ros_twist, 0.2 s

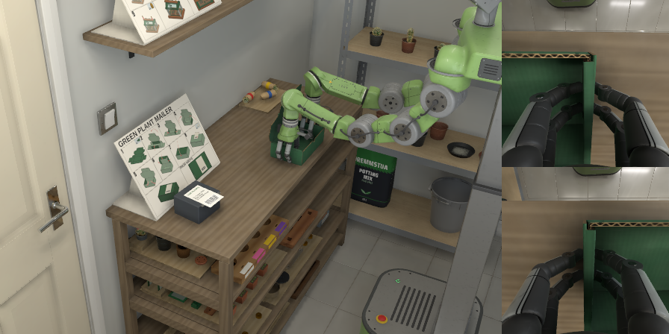R 619 -124 19, 2 0 -100, 2 100 0, 7, tips 19 -8 145, 18 14 145, -18 13 145, -18 -9 145. L 628 87 16, 2 1 -100, 6 100 1, 7, tips 19 12 145, 18 -11 144, -18 -10 144, -18 12 145. Base. Camera -120 1999 1306, 36 -76 -55, -90 -44 2

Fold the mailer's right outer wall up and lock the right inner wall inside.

right_twist: {linear: {x: 0.001, y: -0.001, z: 0.008}, angular: {x: 0.00, y: 0.00, z: 0.00}}
right_gripper: {position: 0.010}
right_thumb: {thumb_x: 0.000, thumb_y: -0.017, thumb_z: 0.001}
right_index: {index_x: 0.000, index_y: 0.017, index_z: 0.001}
right_middle: {middle_x: 0.000, middle_y: 0.017, middle_z: 0.002}
right_ring: {ring_x: 0.000, ring_y: -0.018, ring_z: 0.002}
left_twist: {linear: {x: -0.001, y: 0.002, z: 0.007}, angular: {x: 0.00, y: 0.00, z: 0.00}}
left_gripper: {position: 0.009}
left_thumb: {thumb_x: 0.000, thumb_y: 0.000, thumb_z: 0.000}
left_index: {index_x: 0.000, index_y: -0.016, index_z: 0.000}
left_middle: {middle_x: 0.000, middle_y: -0.017, middle_z: 0.000}
left_ring: {ring_x: 0.000, ring_y: 0.011, ring_z: 0.000}
cmd_vel: {linear: {x: 0.000, y: 0.000}, angular: {z: 0.00}}
